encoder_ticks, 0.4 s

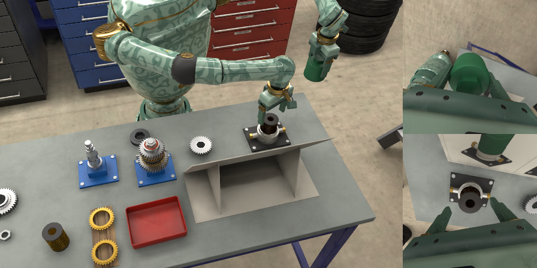R joints 108 -8 -103 54 -104 100 -147, 548 66 125, 0 1 -100, -8 -100 -1, 90. L joints 126 51 -116 90 139 -104 138, 528 324 180, 0 1 -100, 94 -34 -1, 77. Torso joints 295. Base. Camera 1036 -706 1105, -46 42 -78, 66 75 1
3280,1957,871,2658,861,3190,381,90,3480,2624,733,3075,3632,863,3618,77,295,0,0,2048

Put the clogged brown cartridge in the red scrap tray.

3233,1959,859,2662,848,3144,406,90,3480,2624,732,3075,3632,862,3618,68,295,0,0,2048
